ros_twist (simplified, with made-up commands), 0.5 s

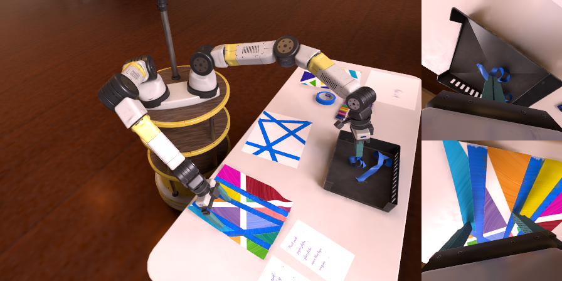R 718 90 17, 24 45 -86, -88 47 0, 110. L 641 698 113, 20 20 -96, -92 38 -11, 1. Camera 1220 3 929, -71 9 -70, 19 98 -7

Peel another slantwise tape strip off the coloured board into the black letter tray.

right_twist: {linear: {x: 0.001, y: -0.001, z: 0.000}, angular: {x: 0.00, y: 0.00, z: 0.00}}
right_gripper: {position: 0.110}
left_twist: {linear: {x: 0.039, y: -0.045, z: -0.117}, angular: {x: -0.06, y: 0.07, z: -0.08}}
left_gripper: {position: 0.041}
